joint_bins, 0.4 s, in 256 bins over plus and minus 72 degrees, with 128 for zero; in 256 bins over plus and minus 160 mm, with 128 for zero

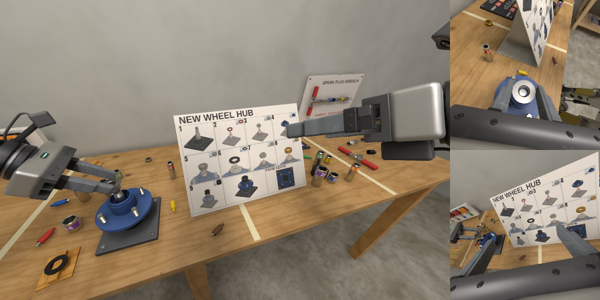R joints 71 57 -31 140 -97 74 50, 375 -105 1163, 61 63 -48, 60 -76 -25, 110. L joints 120 110 -105 127 -62 68 -38, 337 315 1028, 42 -60 -68, -82 -58 0, 41. Torso joints 378. Base. Camera 128 13 1272, 83 12 -54, 14 -99 0

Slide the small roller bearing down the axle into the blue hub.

128 128 128 128 128 128 128 255 124 129 124 130 124 122 126 71 128 128 128 128
